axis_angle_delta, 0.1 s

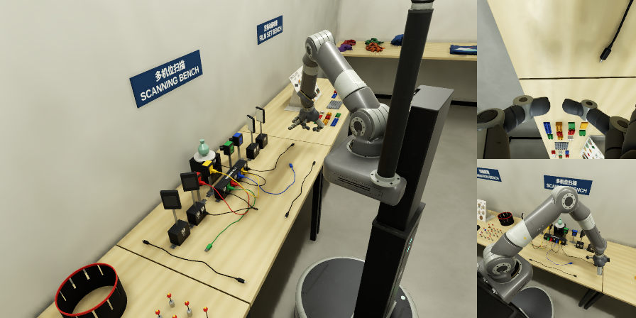R 542 -437 119, 6 -37 -93, 99 16 0, 17, tips 0 -21 158, 30 125 157, 0 19 160, -30 124 157. Base. Camera -272 1027 956, 60 -60 -52, -74 -67 -8

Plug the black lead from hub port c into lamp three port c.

position: 0.0 1.5 0.6; rotation: 0.88 0.18 -0.44 6.4; gripper: 1.6; thumb: 0.0 0.0 0.0; index: 0.0 0.0 0.0; middle: 0.0 0.0 0.0; ring: 0.0 0.0 0.1
base: 0.0 0.0 0.0
